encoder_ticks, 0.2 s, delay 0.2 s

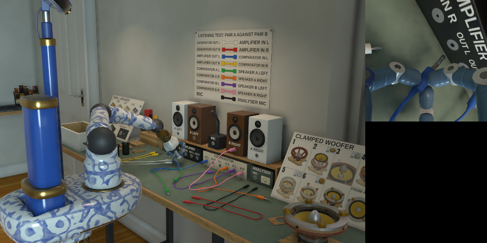R joints -68 80 -68 80 83 31 49, 687 289 41, 64 -2 -76, 36 -88 32, 12, tips 0 -15 132, 10 5 131, -13 8 132. Torso joints 525. Base. Camera -591 -1249 642, 63 75 -20, 77 -64 0
1273,2954,1276,2959,2989,2397,2606,12,0,-15,132,10,5,131,-13,8,132,525,0,0,2048

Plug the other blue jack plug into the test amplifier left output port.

1304,2975,1290,2921,3001,2375,2601,0,0,-12,130,10,5,132,-8,3,128,525,0,0,2048
